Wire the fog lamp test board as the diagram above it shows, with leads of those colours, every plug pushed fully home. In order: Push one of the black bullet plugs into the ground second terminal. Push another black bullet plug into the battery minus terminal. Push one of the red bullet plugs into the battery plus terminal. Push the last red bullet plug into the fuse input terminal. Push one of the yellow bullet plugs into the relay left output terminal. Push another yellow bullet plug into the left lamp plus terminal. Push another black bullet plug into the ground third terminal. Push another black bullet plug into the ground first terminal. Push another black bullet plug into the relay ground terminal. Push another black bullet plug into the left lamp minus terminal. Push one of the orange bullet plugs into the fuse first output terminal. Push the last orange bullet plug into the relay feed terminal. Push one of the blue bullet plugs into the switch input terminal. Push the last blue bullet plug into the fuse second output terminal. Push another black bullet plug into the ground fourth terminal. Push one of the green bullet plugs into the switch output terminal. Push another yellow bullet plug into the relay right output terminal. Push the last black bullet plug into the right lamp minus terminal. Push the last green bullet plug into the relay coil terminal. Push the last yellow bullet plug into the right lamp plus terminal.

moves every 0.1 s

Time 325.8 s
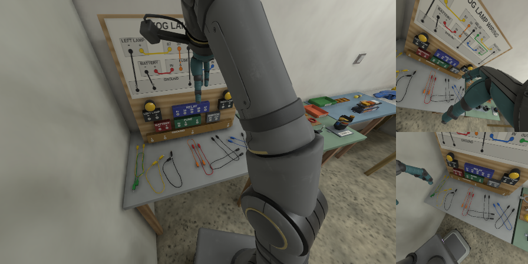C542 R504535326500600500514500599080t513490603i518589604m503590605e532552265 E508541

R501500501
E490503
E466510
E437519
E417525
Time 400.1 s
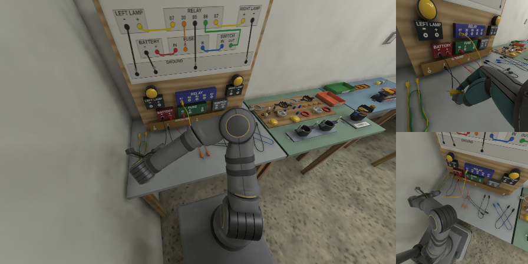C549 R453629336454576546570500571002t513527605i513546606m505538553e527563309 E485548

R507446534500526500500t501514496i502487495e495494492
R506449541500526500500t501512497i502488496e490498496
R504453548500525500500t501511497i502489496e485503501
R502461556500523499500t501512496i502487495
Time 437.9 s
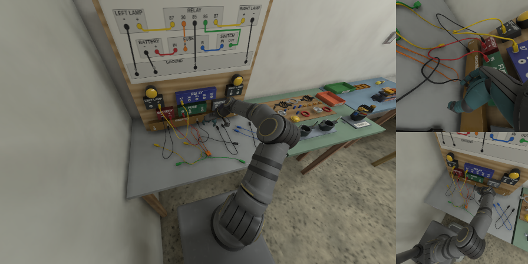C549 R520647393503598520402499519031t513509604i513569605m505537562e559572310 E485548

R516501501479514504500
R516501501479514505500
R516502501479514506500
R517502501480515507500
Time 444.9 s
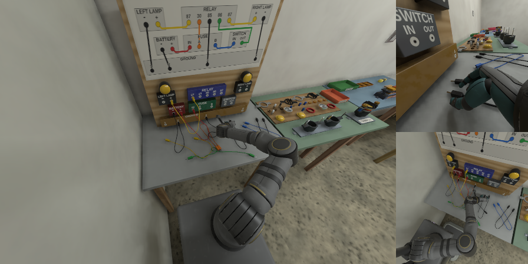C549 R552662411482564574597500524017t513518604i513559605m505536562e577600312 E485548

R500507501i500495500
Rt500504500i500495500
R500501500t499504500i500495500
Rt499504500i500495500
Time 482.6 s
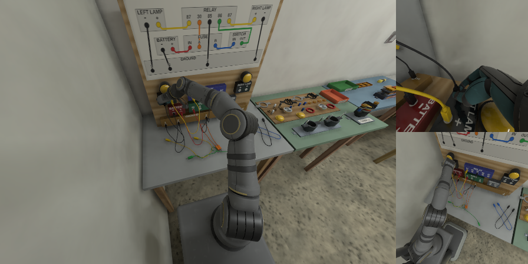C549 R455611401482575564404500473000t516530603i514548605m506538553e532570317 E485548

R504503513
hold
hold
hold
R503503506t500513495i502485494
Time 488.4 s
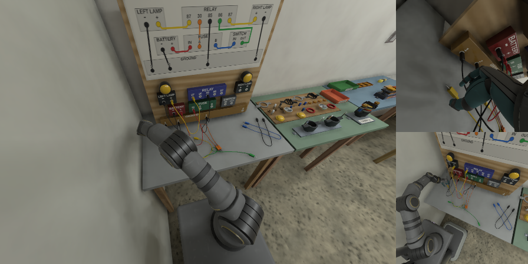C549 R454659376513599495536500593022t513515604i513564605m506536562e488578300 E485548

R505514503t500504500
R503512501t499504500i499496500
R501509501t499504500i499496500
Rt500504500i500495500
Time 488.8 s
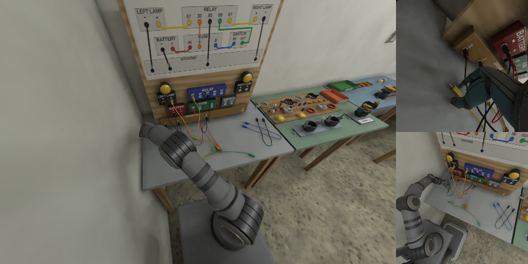C549 R455663377513599495536500593014t512520605i513558605m506536562e488579301 E485548

R501502500t500505500i500495500
Rt500505500i500495500
R501500500t500504500i500495500
Rt500505500i501494500
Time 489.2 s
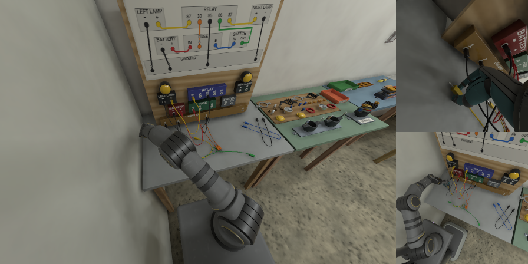C549 R455663377513599495536500593006t513525605i513552606m506536562e488580301 E485548

Rt500505500i501494500
Rt500505500i501494500
Rt500501500
Rt500505498i501493497m500500499
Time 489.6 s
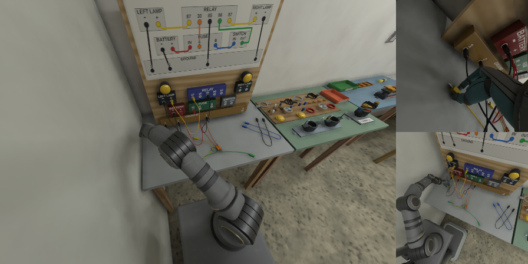C549 R455663377513599495536500593002t513528605i513550607m506536562e488580301 E485548

Rt501510496i502489495m500500497
Rt501515495i502485494
Rm500500497
Rm500500497
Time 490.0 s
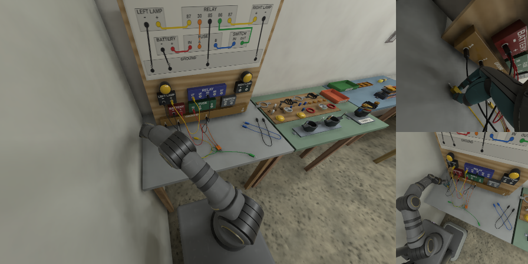C549 R455663377513599495536500593001t512529604i513548606m506537559e488580301 E485548

hold
Rm500500497
R501499498
R501498492500499500500
R502496483m500500498
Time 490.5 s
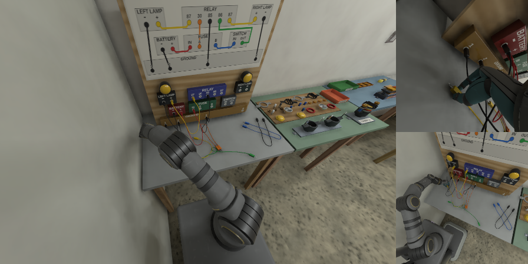C549 R455663375513599495535500594001t512529604i513548606m506537556e488579300 E485548

R503494473500497500500
R505493462500495500500
R511494450500493500500m500501498
R517493442500490499500
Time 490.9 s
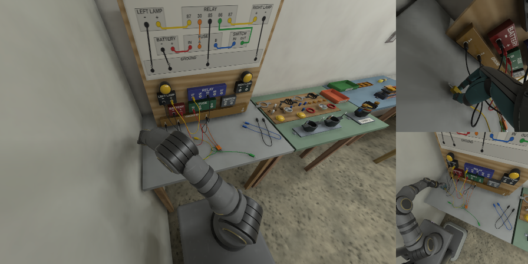C549 R457661363513599496530500595001t512529604i513548606m506537553e489571293 E485548

R525490438499488499500
R531480445499487500500
R537466458499487500500
R540452474499488500500
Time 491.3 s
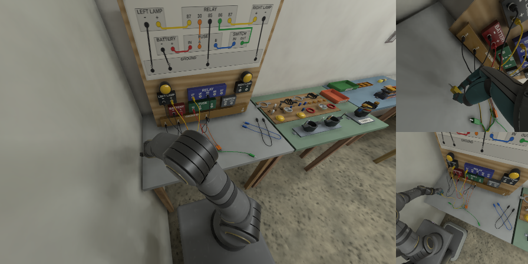C549 R466654347513599498516500599001t512529604i513548606m506538553e499558281 E485548

R540443489499489499500
R538438499499491499500
R537436506500491499500
R535436503500490500500
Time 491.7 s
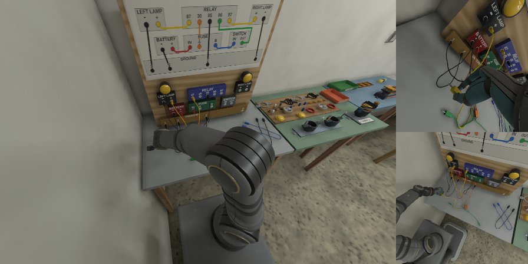C549 R478635346514599500505500600001t512529604i513548606m506538553e519548274 E485548

R532439494500487500500
R522453479500485500500
R506479462500484499500
R490507452499484499500
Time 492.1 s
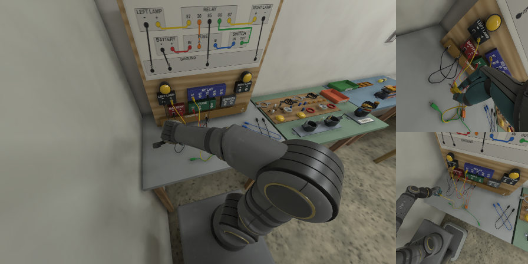C549 R483622338513599502489499599001t512529604i513548606m506538553e537546266 E485548

R477528450499486499500
R469541455499489499500
R464548463499491500500
R463551471499493500500
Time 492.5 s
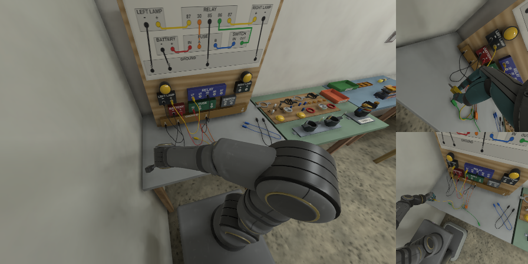C549 R474634325514599504477500597001t512529604i513548606m506538553e536546265 E485548

R463550479
R465547484500496501500
R468544488500497501500
R473540491500497501500
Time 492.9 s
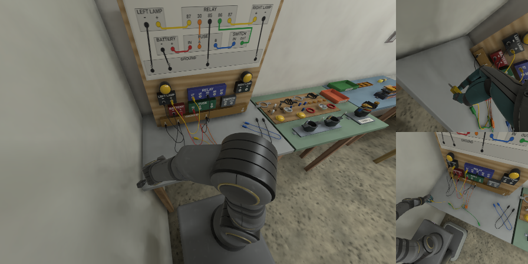C549 R463649319514599504473500596001t512529604i513548606m506538553e520547270 E485548

R479536493
R485532496
R491527498
R495522500500499500500
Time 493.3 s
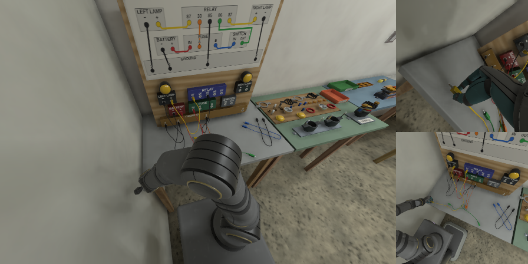C549 R458659318514599504472500596001t512529604i513548606m506538553e508551273 E485548

R498517501
R499511501
R500506501
hold
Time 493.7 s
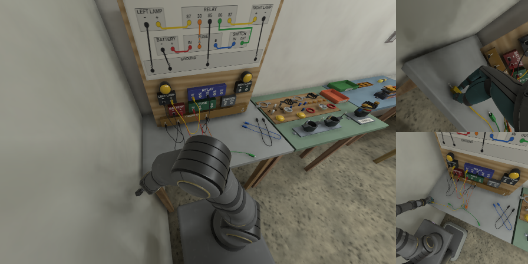C549 R457663318514599504471500596001t512529604i513548606m506538553e504553274 E485548

hold
hold
Rt502511497i502489496
Rt501504499i501496499
Rt500499500i500501500
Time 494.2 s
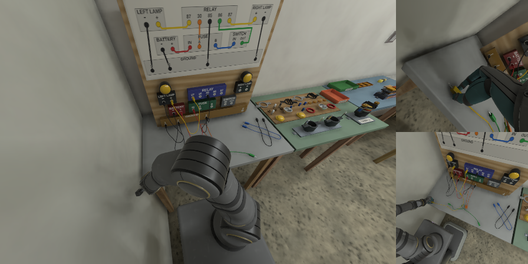C549 R457663318514599504471500596002t512528605i513548606m506538553e504553274 E485548

hold
Rt500499500i500502500
Rt500498500i499503500
Rt500495500i499507500m500500501
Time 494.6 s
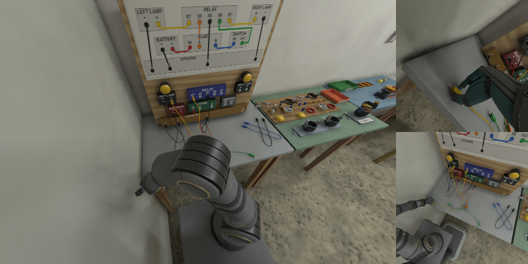C549 R457663318514599504471500596006t512525605i513550605m506538553e504553274 E485548

Rt500490499i499513499m500499504
Rt501486500i500520499m500499503
Rt500487500i500517499m499499506
Rt500492500i500508500m499500505
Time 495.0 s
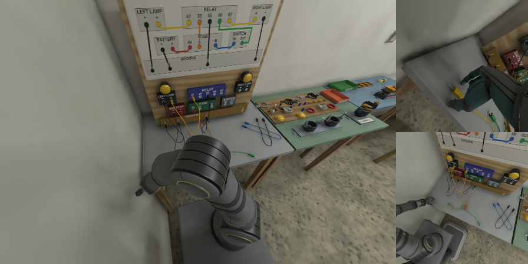C549 R457663318514599504471500596029t512511605i513570605m505536558e504553274 E485548

Rt500497500i500501501m500500505
Ri500498501m500500503
hold
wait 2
R500498501
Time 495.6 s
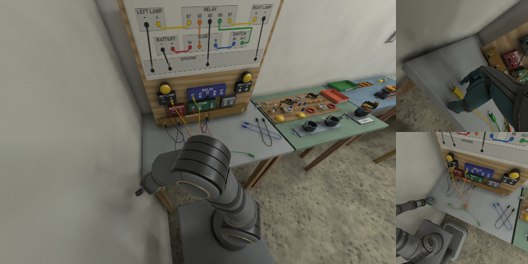C549 R457663318514599504471500596030t512510605i513569606m505536562e504553274 E485548

R500495501
R500491501500499501500
R500484502499498501500
R500478503499497501500
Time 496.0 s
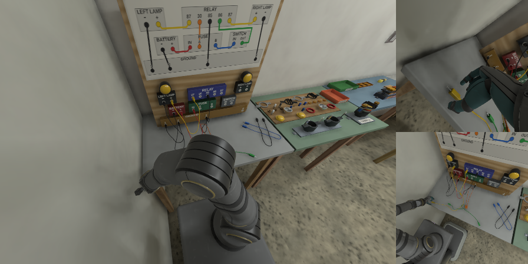C549 R457660318513599504470500595030t512510605i513569606m505536562e506552274 E485548

R496475511499493502500
R493476520499489502500
R490482527499487503500
R489488530499486503500
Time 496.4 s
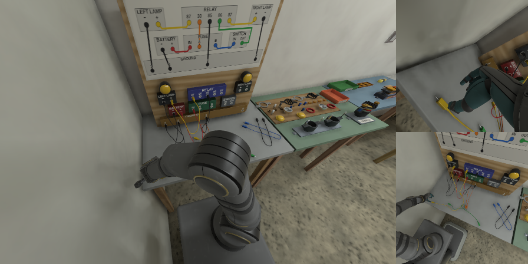C549 R454653324510599504459500591030t512510605i513569606m505536562e511550274 E485548

R491493526499488503500
R493496520499491503500
R496498513
hold
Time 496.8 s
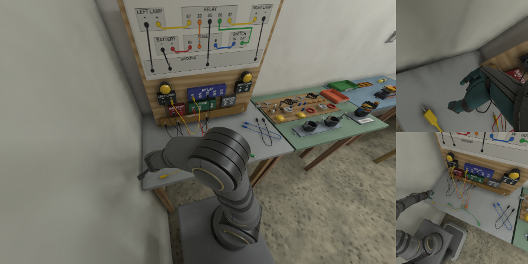C549 R452652330508600504451500587030t512510605i513569606m505536562e511550276 E485548

hold
R501499501500499500500
hold
hold
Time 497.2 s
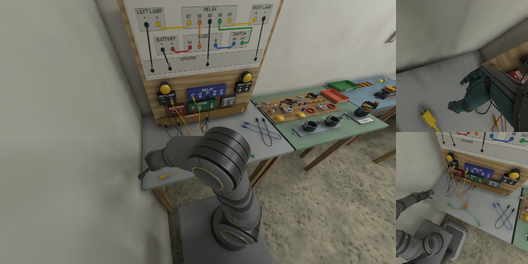C549 R452652330507600504450500587030t512510605i513569606m505536562e511550276 E485548

hold
B500497500
B500488500
B500474499
B500460499
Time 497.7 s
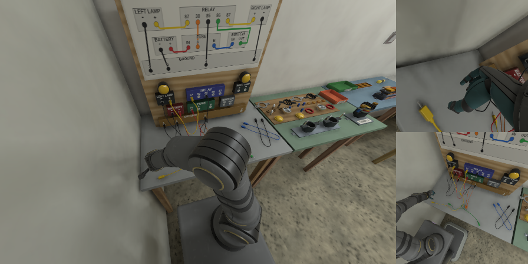C549 R453652330508600504450500587030t512510605i513569606m505536562e513550277 E485548

B500449499
B501441499
R500500501 B501437499
B501437499
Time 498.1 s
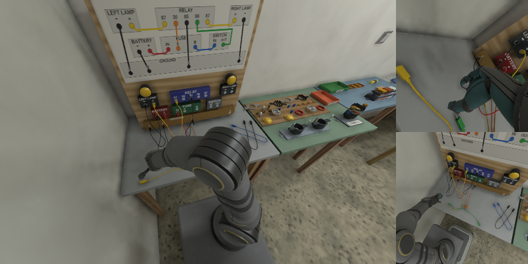C549 R452652330507600504450500587030t512510605i513569606m505536562e512550276 E485548

B500442499
B500451498
B500462499
B500476499
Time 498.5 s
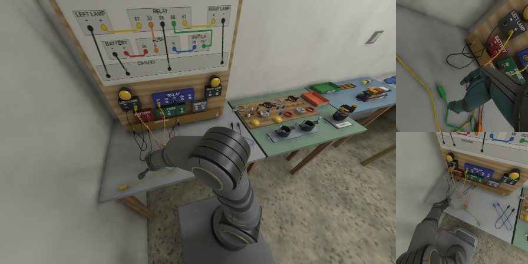C549 R451652330507600504450500586030t512510605i513569606m505536562e510550276 E485548

hold
hold
hold
hold
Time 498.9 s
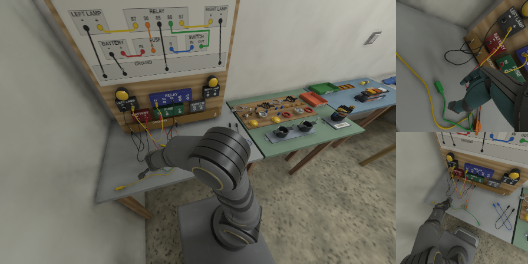C549 R452652330508600504450500586030t512510605i513569606m505536562e512550276 E485548

hold
hold
R501500501500499500500
R505500505498495502500
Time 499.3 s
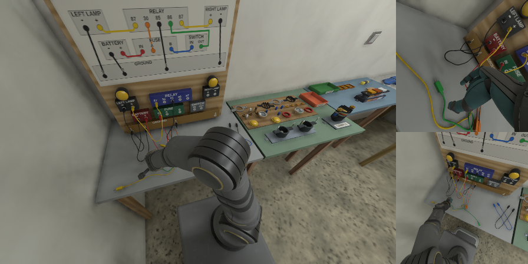C549 R452652330507600504449500586030t512510605i513569606m505536562e511550276 E485548

R509500508497490504500
R511500511496486506500
R512500511496485506500
R512501511495485506500e516499515
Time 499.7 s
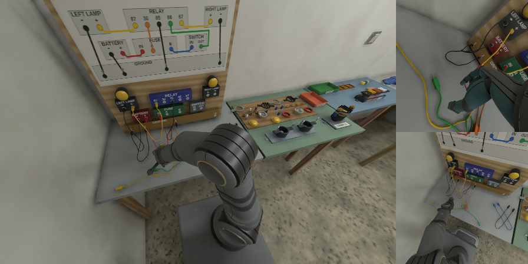C549 R455652333502600501438500578030t512510605i513569606m505536562e514550278 E485548

R511501510495487505500e521500523
R509500509496488504500
R508500508497490504500
R508499508497491504500
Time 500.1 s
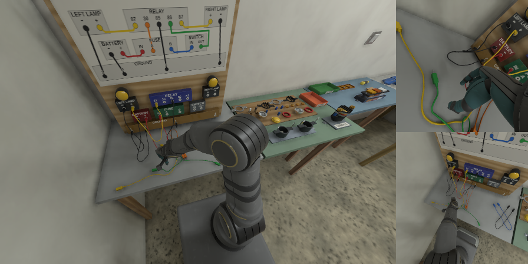C549 R457653335498600496428501570030t512510605i513569606m505536562e521550285 E485548

R508499508497491504500
R509499509495488504500e549517541
R512498512493485505500
R515497514492481507500
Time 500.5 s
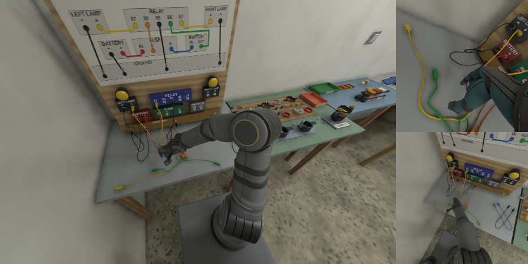C549 R460654337495599490420502559030t512510605i513569606m505536562e534554297 E485548

R517494516491479508500
R519493517491478508500
R519494517490478507500
R519497515488478506500
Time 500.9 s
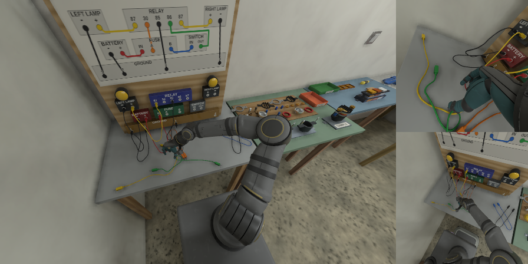C549 R466652342491597478408501539030t512510605i513569606m505536562e559574312 E485548

R519499514488477505500
R519499513487477504500
R519499512487477503500
R519499512487477502500
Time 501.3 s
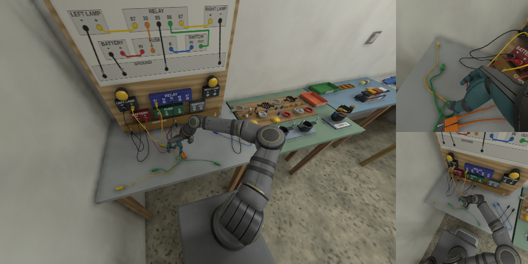C549 R472651346495593463401500515030t512510605i513569606m505536562e565593319 E485548

R518499512487477501500
R518499512487477500500
R518499512487478499500
R517501512487478499500
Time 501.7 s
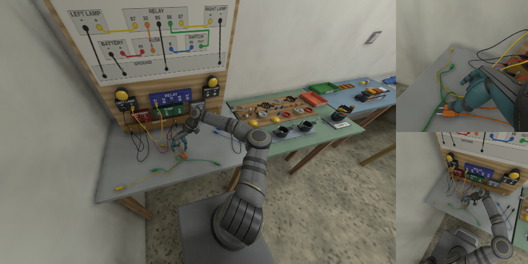C549 R477651349503587452400500493030t512510605i513569606m505536562e559602324 E485548

R516502512487478498500
R514505512487477497500
R512510513488478496500
R508514512490480496500
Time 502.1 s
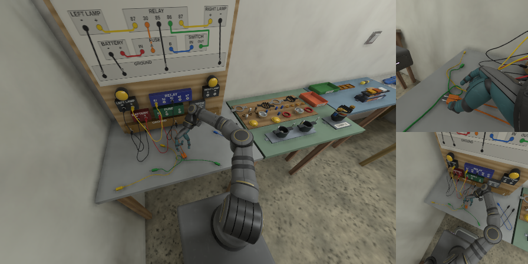C549 R483653353520579442406499467030t512510605i513569606m505536562e546607329 E485548

R505516511492484496500
R502514507495489497500
R501509504497494498500
hold
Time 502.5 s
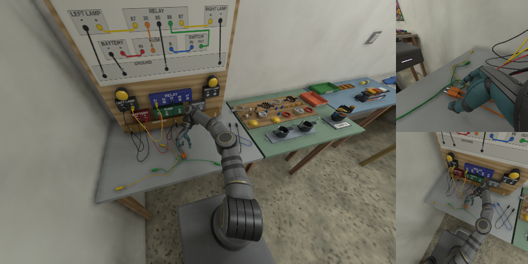C549 R484657355529574440410500456030t512510605i513569606m505536562e532613330 E485548

hold
hold
hold
R501500498500499500500t500503500i500497500
R502501495t500508500i500492500
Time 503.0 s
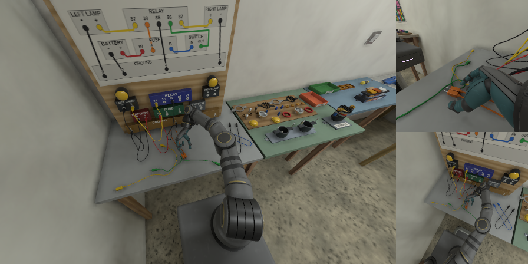C549 R484657355530574440411500455028t512511605i513567606m505536562e531613330 E485548

R503502492500498500500t500504500i500496500
R505504490500498500500t502517497i502483497m500500498
R504508490500497500500t500503500i500495500m500500501
R504512492t500503499i500496499m500500501
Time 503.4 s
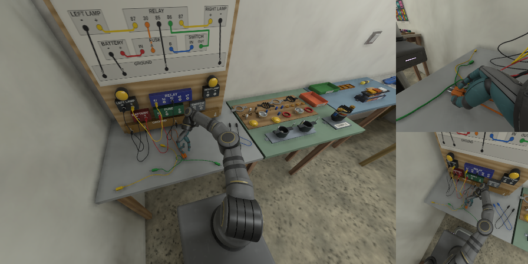C549 R485659352532574441412500453012t513521604i513556605m505536562e535612330 E485548

R501512495t501514496i502486496m500500499
R500509498t500499500i500502500m500501500
R498505498m500500501
R496503498t499492502m500500501
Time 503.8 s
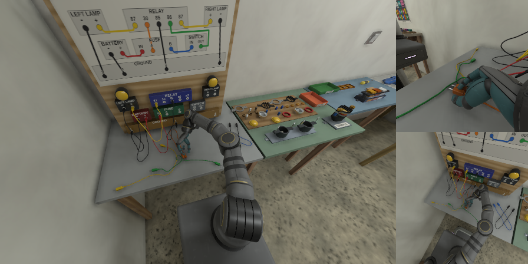C549 R485661351532574441412500452010t513522604i514553604m505537562e535614330 E485548

R495503497i498508502
R494504497i498506502
R496504498i498505501
R498504499
